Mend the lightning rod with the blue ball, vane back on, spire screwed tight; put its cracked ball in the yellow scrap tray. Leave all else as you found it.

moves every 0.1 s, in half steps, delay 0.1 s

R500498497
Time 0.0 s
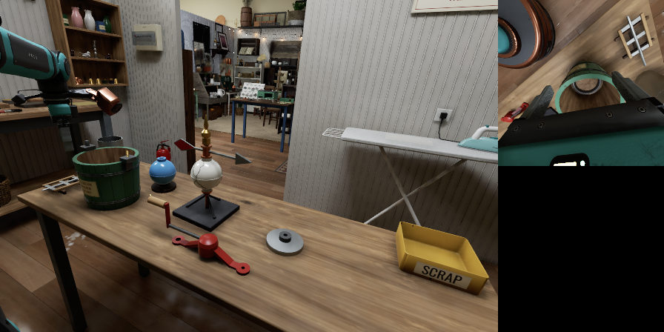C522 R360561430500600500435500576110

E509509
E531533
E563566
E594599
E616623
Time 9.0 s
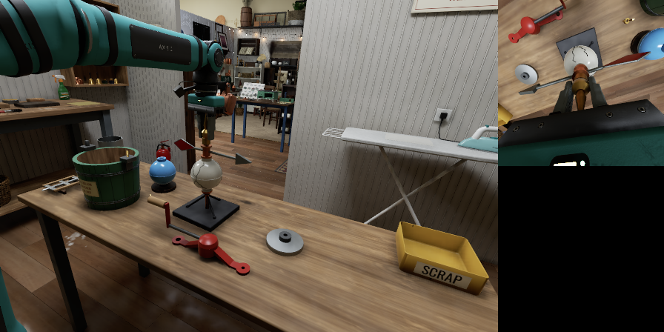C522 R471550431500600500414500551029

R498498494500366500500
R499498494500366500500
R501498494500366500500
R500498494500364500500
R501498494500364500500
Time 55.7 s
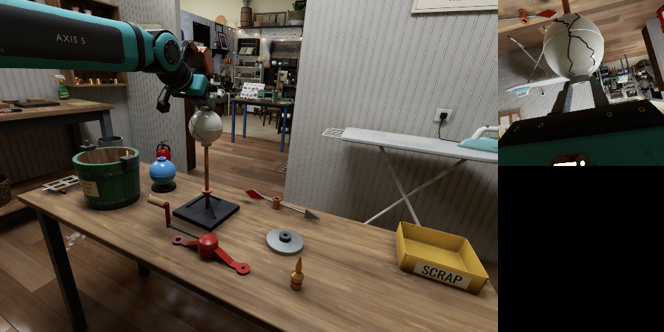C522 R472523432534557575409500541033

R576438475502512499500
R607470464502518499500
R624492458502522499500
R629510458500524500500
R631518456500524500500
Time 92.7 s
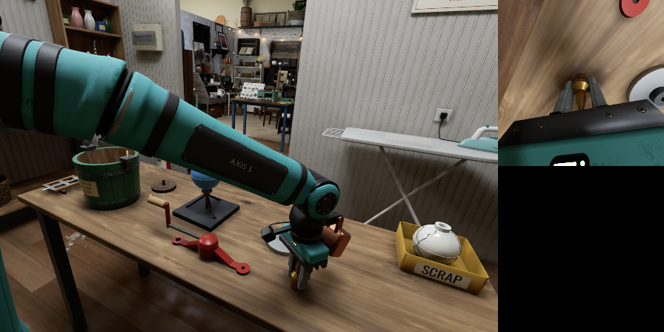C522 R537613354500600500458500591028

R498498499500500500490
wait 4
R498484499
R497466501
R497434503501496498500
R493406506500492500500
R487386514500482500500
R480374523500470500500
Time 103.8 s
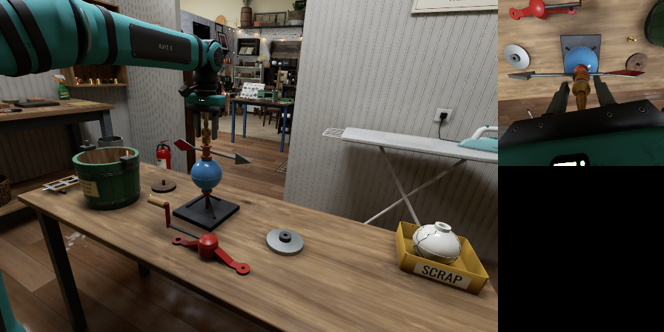C522 R471549430500600500402500521046

R500496498500366500500
R500498498500366500500
R501498498500364500500
R499498497500364500500
R500498497500364500500
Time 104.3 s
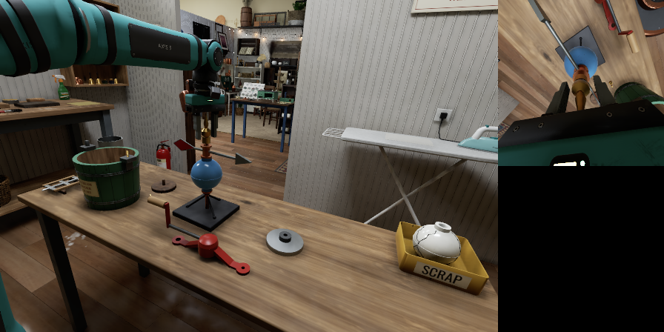C522 R471549430500600500432500426046

R499498496500366500500
R500498496500366500500
R499496496500366500500
R500496498500364500500
R500496498500372500500
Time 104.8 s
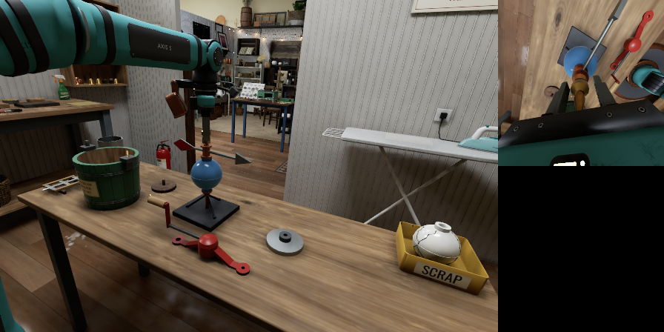C522 R471549430500600500529500404046

R499498497500412500500
R499498497500456500500
hold
hold
hold
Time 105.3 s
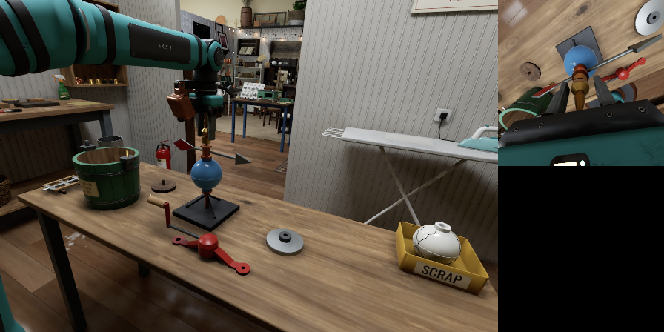C522 R471549430500600500572501430046

R499498499500516500460
R499498499500536500460
R499498499500574500460
R501498496500606500500
R501498496500626500500
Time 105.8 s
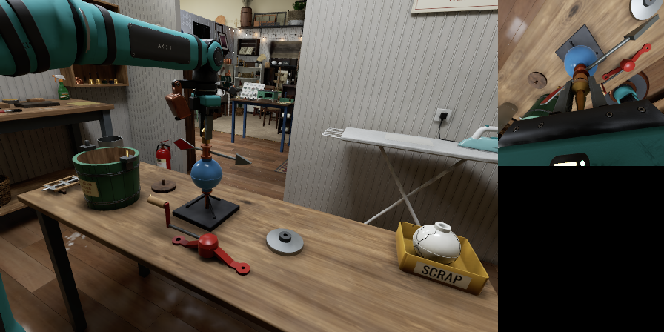C522 R471549431500600500549500413029

R502498496500634500500
R501498496500636500500
R500498496500636500500
R501498496500636500500
R502498495500636500500
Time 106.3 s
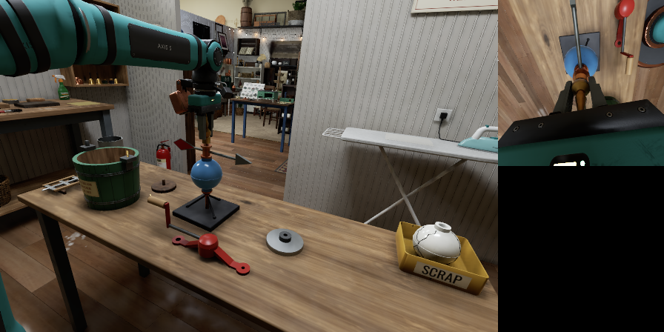C522 R471549431500600500451500413029

R501498494500636500500
R500498494500636500500
R500496493500636500500
R500496494499636502500
R499496494500636502500
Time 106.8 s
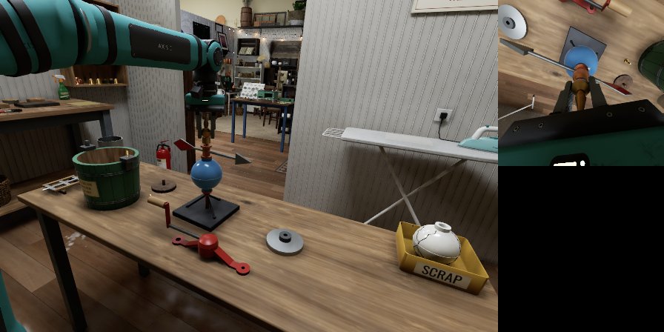C522 R471549431500600500400500499029

R499496494500636500500
R500496494500636500500
R499496494500636500500
R498496494500636500500
R499496494500634500500
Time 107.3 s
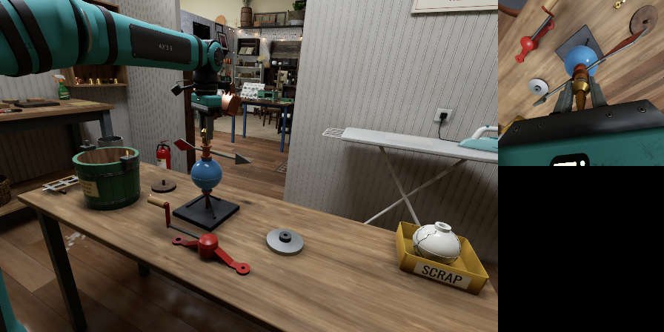C522 R471549431500600500449500586029

R498496495500634500500
R497496495500636500500
R498496496500636500500
R497496496500636500500
R498496496500636500500
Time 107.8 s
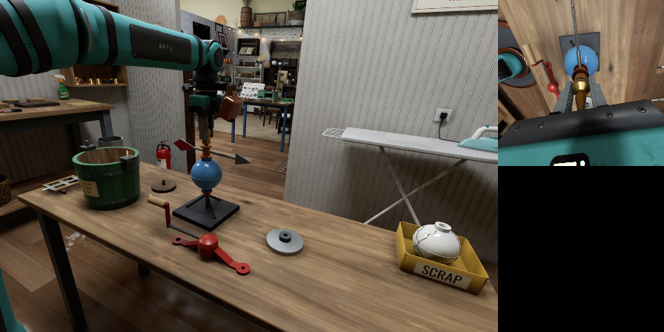C522 R471549431500600500548500588029

R498496497500636500500
R498496496500636500500
R499496497500628500500
R499496497500588500500
R499496496500544500500
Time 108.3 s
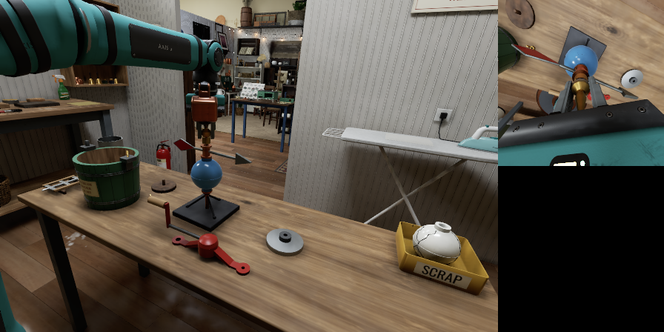C522 R471549430500600500600500505029

hold
hold
hold
R500496496500484500517
R500498496500464500500
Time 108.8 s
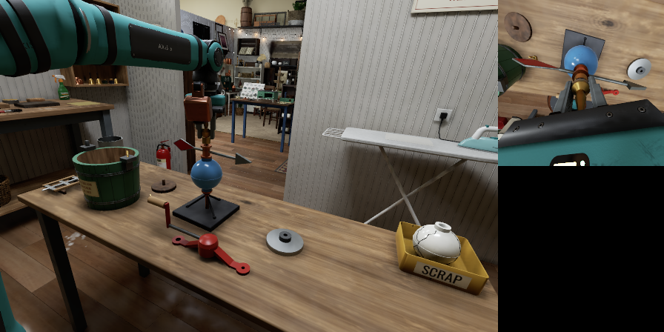C522 R471549430500600500600500494029

R500498498500426500500
R500500498500394500500
R500498498500374500500
R499498497500368500500
R499496497501366498500
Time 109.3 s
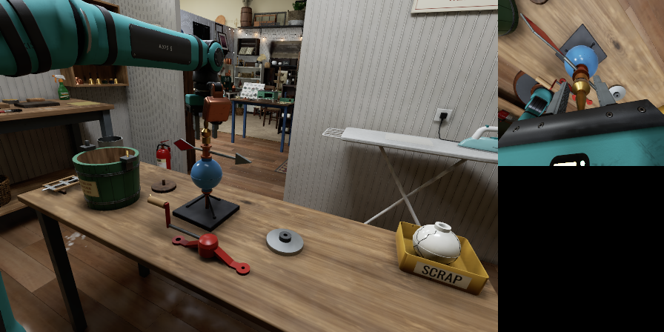C522 R471550430500600500581501558046

R500498497501364499500
R500498497502364499500
R499498498500364500500
R500498498500366500500
R500496498500366500500
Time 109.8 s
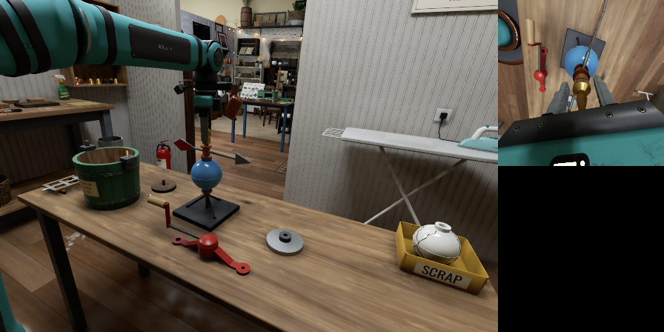C522 R471550430500600500490500599046

R499496496502366500500
R499496497502364501500
R500498497500364500500
R500498497500364500500
R501498497500366500500
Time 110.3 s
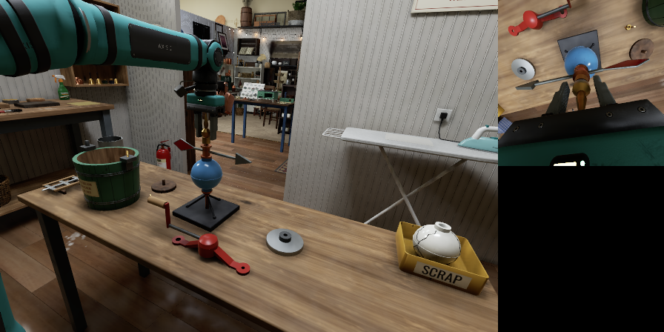C522 R471549430500600500409500541046

R499498496500366500500
R500498498500366500500
R500498498500364500500
R501496498500364500500
R499496497500364500500
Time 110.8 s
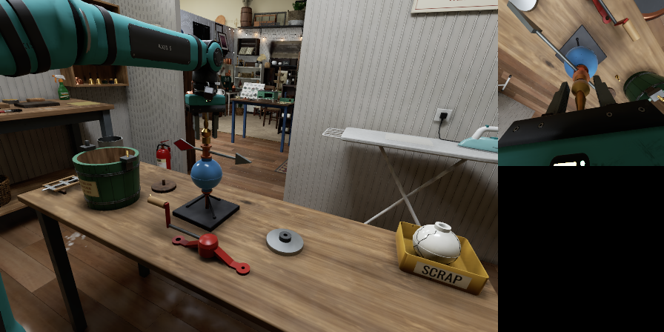C522 R471550431500600500418500442046

R498498496500366500500
R499498496500366500500
R501498497500366500500
R500496498500364500500
R500498498498364500500
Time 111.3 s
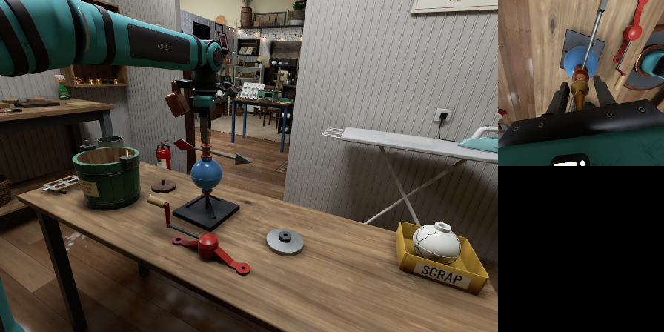C522 R471550430500600501509501400046

R498498498498372500500
R499498497500412500500
R499496497500456500500
hold
hold
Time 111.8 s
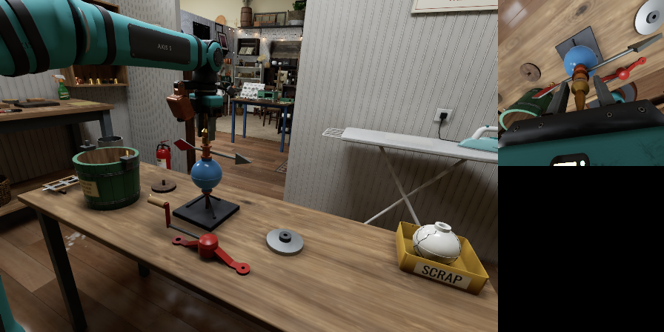C522 R471549430500600500572500430046

hold
R500498497500516500460
R500498497500536500460
R500498497500574500464
R500498497500606500500
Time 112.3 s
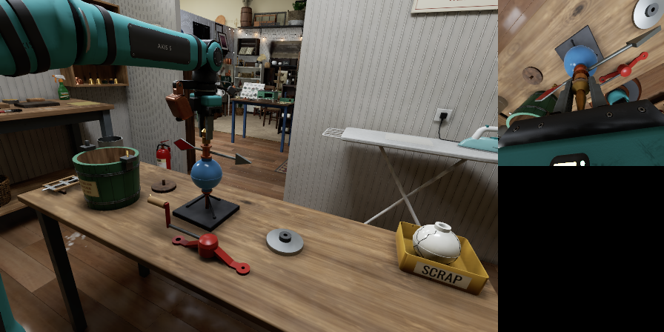C522 R471549431500600500562500421028

R501498496500626500500
R502498496500634500500
R501498496500636500500
R502498496500636500500
R501498496500636500500
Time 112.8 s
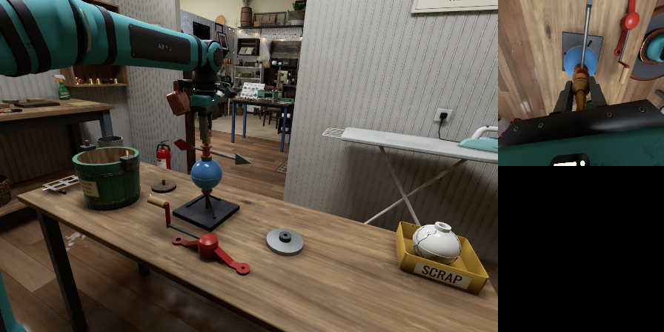C522 R471549431500600500471500404028

R502498495500636500500
R501498494500638500500
R500498494500638500500
R501498494500636500500
R500498494500636500500
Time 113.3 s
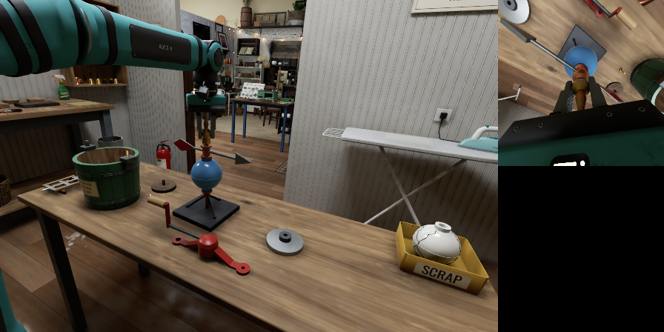C522 R471550431500600500403500478028

R501498494500636500500
R499498494500636500500
R500498494500636500500
R499496494500636500500
R499496493500636500500
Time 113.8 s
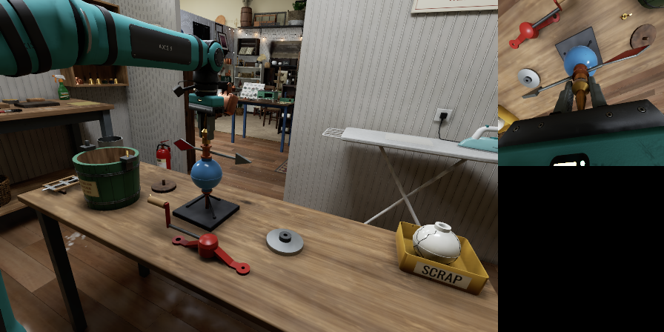C522 R471550431500600501432499573028

R499496494500636500500
R498496495500638500500
R497496495498638500500
R498496494498636500500
R499496494500636502500
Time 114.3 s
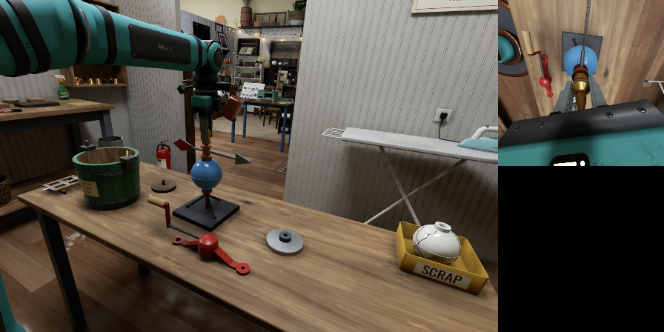C522 R471550431500600500529499596028

R498496496501636502500
R499496496498636501500
R498496496499636501500
R498496496499628502500
R499496497499590502500
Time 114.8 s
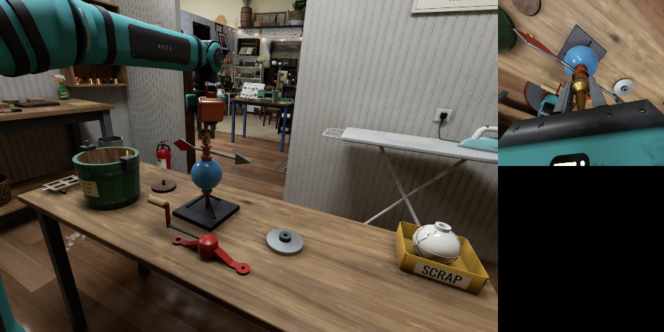C522 R471550430500600500597500523028

hold
hold
hold
hold
R500498496500486500518
R500498496500464500500
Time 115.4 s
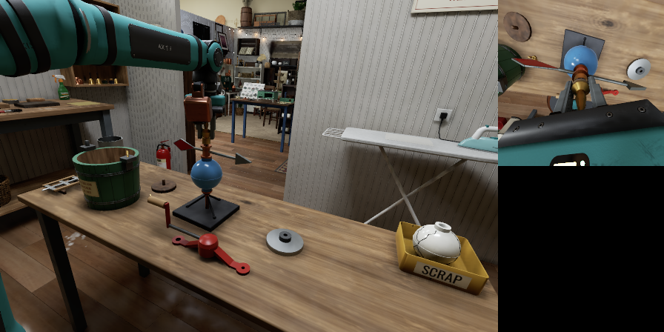C522 R471550430500600500600500494028

R500498496500426500500
R500498498500394500500
R498498498500374500500
R499498497500368500500
R499498497500366500500
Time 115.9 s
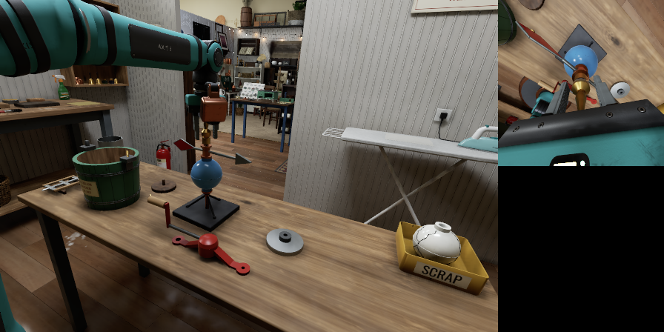C522 R471550430500600500587500550046

R500498497500364500500
R500498497500364500500
R499496498500364500500
R500496498500366500500
R498498498502366500500
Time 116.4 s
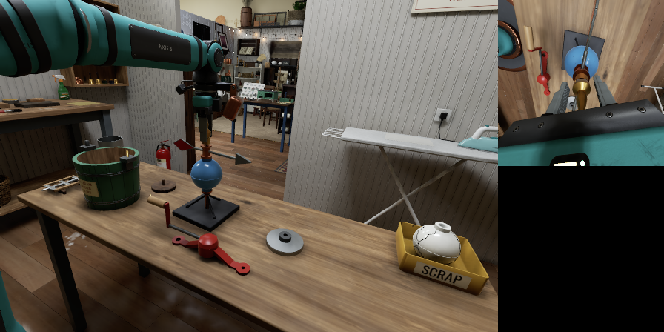C522 R471550430500600500500500600046

R499498496502366500500
R500498496502364501500
R500496497500364500500
R500498497500364500500
R499498498500366500500
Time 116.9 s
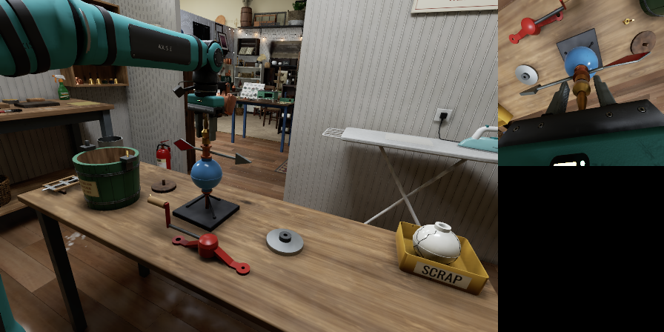C522 R471550430500600500414500551046

R499498498500366500500
R500496498500366500500
R500496498500364500500
R501498496500364500500
R500498496502364501500
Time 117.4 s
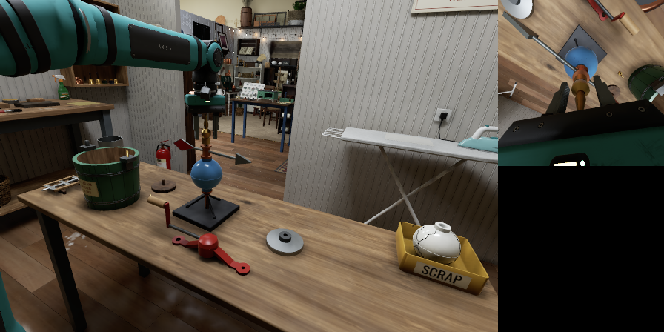C522 R471550430500600500413500451046

R500498497501366501500
R500496497500366500500
R499498498500366500500
R500498498500364500500
R498498498500364500500
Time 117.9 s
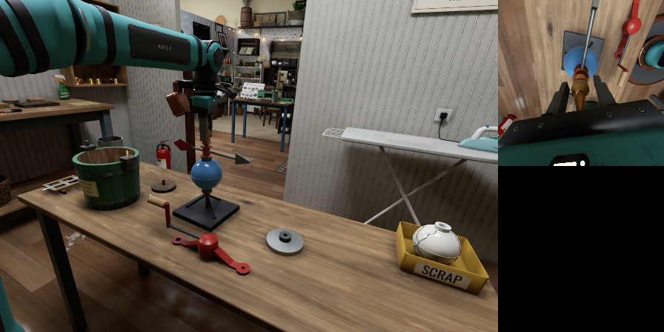C522 R471550430500600501499501400046

R498496498500372500500
R499496497498412499500
R499498497498456499500
hold
R500498497
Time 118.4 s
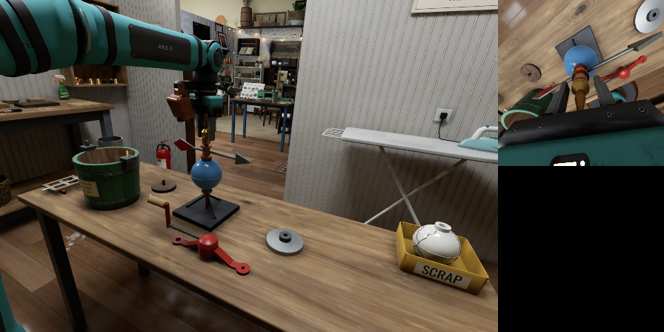C522 R471550430500600500571500430046

hold
R500496497500504500460
R500498497500516500460
R500498497500536500466
R500498497501572501500
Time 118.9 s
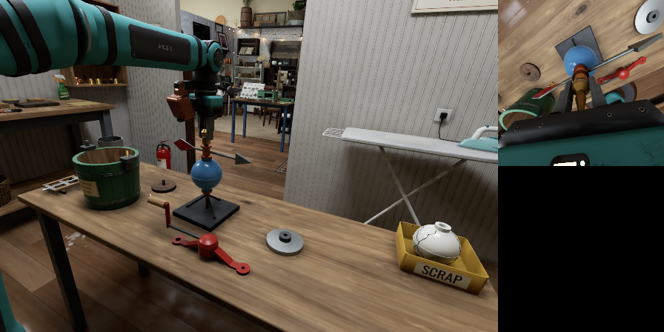C522 R471550431500600500570500428029

R500498497500604500500
R501498496500626500500
R502498496500634500500
R501498496500636500500
R500498496500636500500
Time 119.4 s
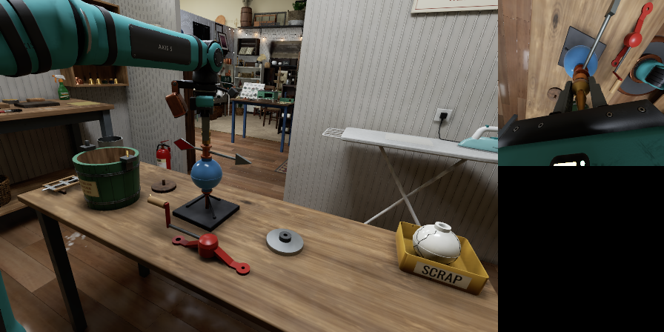C522 R471550431500600500501500400028

R501498496500636500500
R500498496500636500500
R501498494500636500500
R500498494500636500500
R501498494500636500500
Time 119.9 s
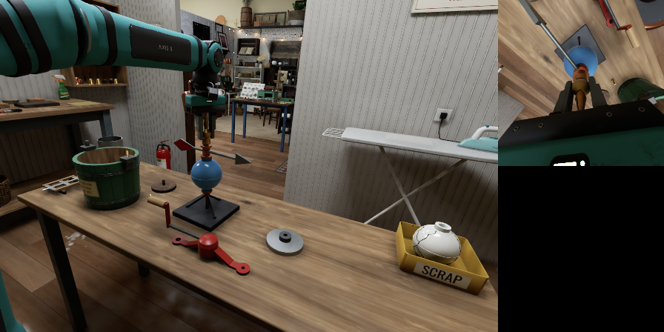C522 R471550431500600500414500449028

R500498494500636500500
R501498494500636500500
R499496494500636500500
R500496494500634500500
R499496494498634501500
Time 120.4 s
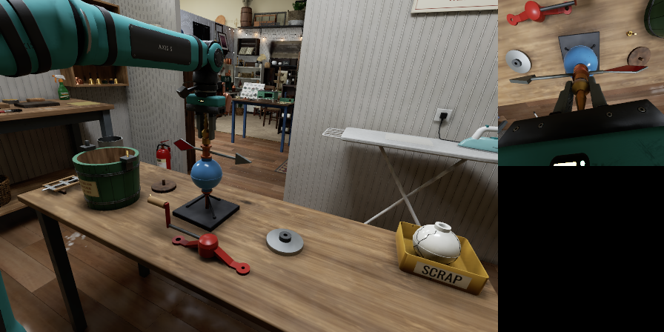C522 R471550431500600501413500549028

R498496494498636501500
R499496494500636500500
R498496495500636500500
R499496496500636500500
R498496494500636500500
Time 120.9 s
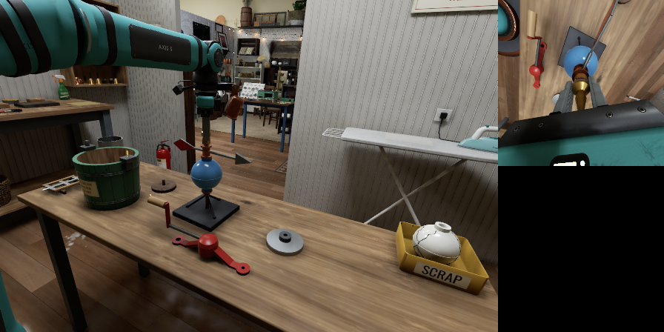C522 R471550431500600500498500600028

R499496494500636500500
R498496496500634500500
R499496496500634500500
R498496496500636500500
R498496496500628500500
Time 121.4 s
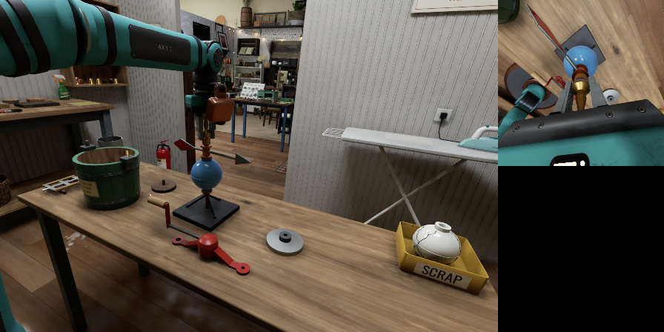C522 R471550431500600500586500552028

R499496497500590500500
hold
hold
hold
hold
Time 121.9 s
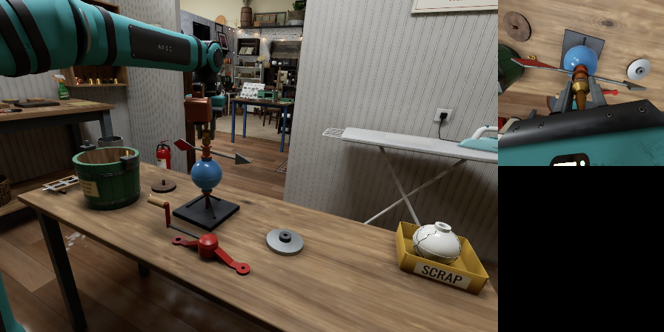C522 R471550430500600500600500494028

R500496496500486500517
R500498496500464500500
R500498496500428500500
R500500498500394500500
R500498498500374500500
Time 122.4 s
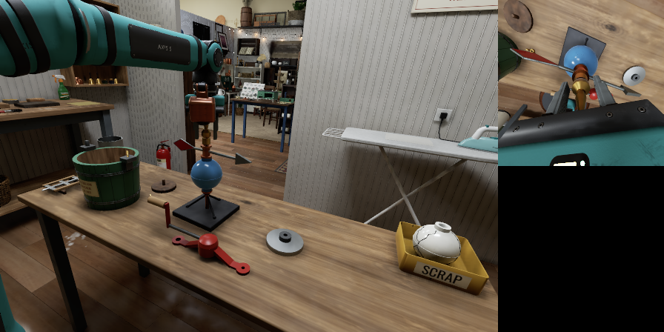C522 R471550430500600500599500514045

R499498497500366500500
R499498497500366500500
R500498497500366500500
R499498498500366500500
R499496498500366500500
